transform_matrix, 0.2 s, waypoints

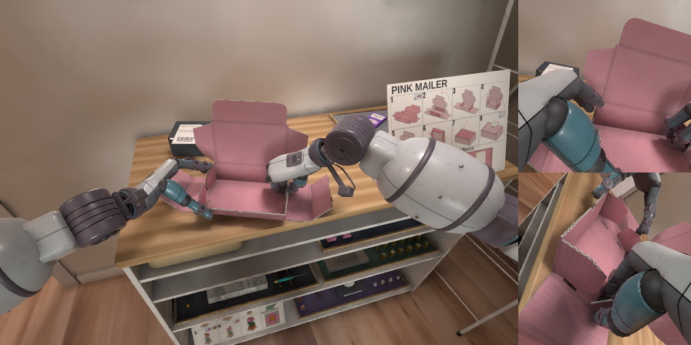R 725 -70 25, 38 -3 -92, 11 99 1, 0, tips 21 44 153, 29 61 153, 6 64 153. L 684 137 65, 28 -74 -62, -96 -16 -24, 119, tips 23 16 151, 30 -127 154, 5 -130 155. Base. Head 0 41. Camera 224 0 514, 76 0 -65, 0 -100 0
right matrix: -0.918 0.115 0.379 0.725 0.111 0.993 -0.033 -0.070 -0.380 0.012 -0.925 0.025; gripper: 0.000; thumb: 0.021 0.044 0.153; index: 0.029 0.061 0.153; middle: 0.006 0.064 0.153
left matrix: -0.080 -0.958 0.276 0.684 -0.659 -0.157 -0.736 0.137 0.748 -0.240 -0.619 0.065; gripper: 0.119; thumb: 0.023 0.016 0.151; index: 0.030 -0.127 0.154; middle: 0.005 -0.130 0.155
base: 0.000 0.000 0.000
head: 0.000 0.714

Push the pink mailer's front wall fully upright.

right matrix: -0.926 0.110 0.361 0.727 0.103 0.994 -0.039 -0.072 -0.363 0.001 -0.932 0.001; thumb: 0.023 0.059 0.149; index: 0.029 0.056 0.151; middle: 0.007 0.063 0.152
left matrix: -0.049 -0.984 0.171 0.698 -0.594 -0.109 -0.797 0.136 0.803 -0.140 -0.579 0.059; thumb: 0.020 0.012 0.152; index: 0.030 -0.129 0.154
